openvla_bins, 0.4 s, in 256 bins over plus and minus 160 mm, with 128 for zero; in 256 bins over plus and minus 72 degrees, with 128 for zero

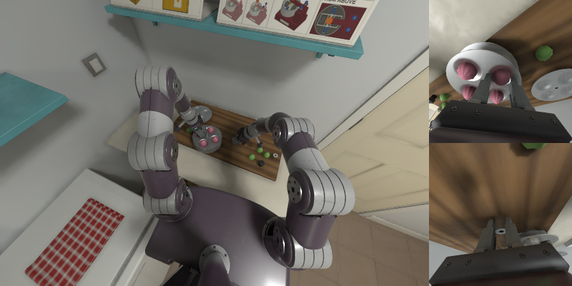R 130 -16 867, -41 29 86, -46 75 -47, 23. L -82 -64 825, 25 44 86, -37 -78 50, 41. Base. Head 18 57. Camera 767, 0 -54 -84

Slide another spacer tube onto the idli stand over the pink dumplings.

123 113 104 128 128 128 42 128 121 118 128 128 128 110 128 128 128 128 128
